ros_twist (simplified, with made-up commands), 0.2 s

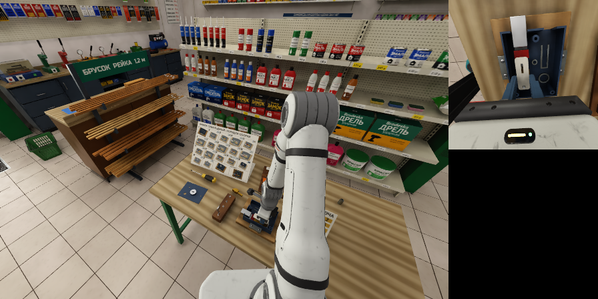R 399 -51 67, 0 0 -100, 85 -53 0, 25. Base. Camera 9 148 824, 77 -2 -64, -3 -100 0

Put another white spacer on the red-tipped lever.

twist: {linear: {x: 0.002, y: -0.001, z: -0.053}, angular: {x: 0.00, y: 0.00, z: 0.00}}
gripper: {position: 0.022}
cmd_vel: {linear: {x: 0.000, y: 0.000}, angular: {z: 0.00}}
